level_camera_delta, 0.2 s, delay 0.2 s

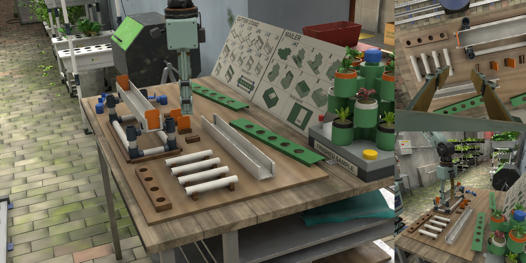R -62 444 1258, -2 100 -1, -2 1 100, 73. Base. Camera 628, -3 39 92, 100 7 0

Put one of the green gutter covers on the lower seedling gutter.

R570526516500535498504
